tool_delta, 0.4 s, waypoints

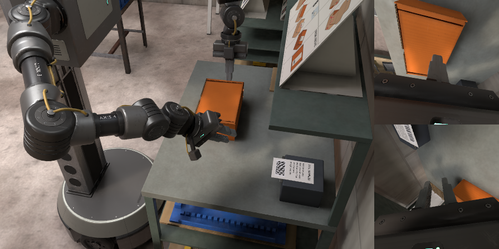R 88 773 790, 77 58 28, -62 78 8, 24. L 112 764 1075, -4 96 -26, 97 -3 -24, 0. Base. Camera 1725, -3 67 74, 100 4 0

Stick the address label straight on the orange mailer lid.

R588478535551497475500 L509517493503503499500 B500500500
